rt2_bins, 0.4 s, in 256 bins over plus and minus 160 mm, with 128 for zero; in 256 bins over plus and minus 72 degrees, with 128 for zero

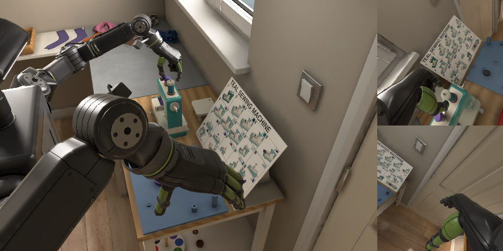R 360 -334 511, 0 0 -100, 100 0 0, 96, tips 15 -12 123, 21 106 124, 4 106 125, -13 107 122, -28 104 102. L 503 408 280, 0 0 -100, -87 50 1, 25, tips 15 -19 124, 16 -74 126, 6 -44 73, -10 -41 64, -22 -40 57. Base. Camera 261 -632 930, 22 73 -64, 96 -30 -1

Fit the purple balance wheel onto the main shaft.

0 128 128 128 128 128 128 0 128 128 128 128 128 128 128 128 128 128 128 128 128 128 128 128 128 129 128 128 128 160 127 137 129 129 119 129 128 124 144 128 128 129 128 128 129 128 128 128
